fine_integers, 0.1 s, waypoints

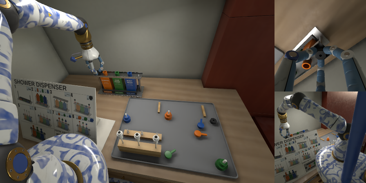R 625 155 145, 0 0 -100, 96 29 0, 19, tips 0 -17 146, 17 7 146, -14 10 146. Base. Camera 65 -242 538, 71 21 -68, 20 -98 -9
62490,15548,14464,18756,25196,-10,1918,0,-1718,14607,1681,689,14564,-1399,1037,14607,0,0,0

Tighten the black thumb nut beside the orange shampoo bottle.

62580,15530,14519,24171,20062,-14,547,0,218,13610,-725,-316,13099,949,-684,12935,-2,18,11
